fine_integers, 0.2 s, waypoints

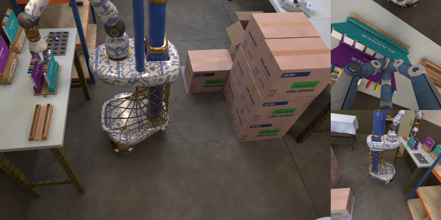R 445 88 935, -1 -1 -100, 0 100 -1, 0, tips 0 -9 146, 3 6 143, -7 5 146. Base. Camera -14 1177 1915, -12 -58 -80, -99 13 6
44477,8842,93514,11,-31309,185,0,0,-874,14564,317,568,14317,-686,471,14556,0,0,0

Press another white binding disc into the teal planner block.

44511,8773,93493,667,-31304,194,2059,0,1274,13222,-1701,-1013,12507,1928,-1118,12348,9,-3,-3
